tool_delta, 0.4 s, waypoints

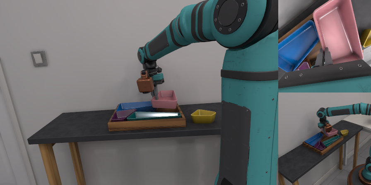R 62 248 828, 10 99 -4, 92 -11 -39, 4. Camera 348, -2 25 97, 100 9 0

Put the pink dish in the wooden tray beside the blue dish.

R502505502498501493496
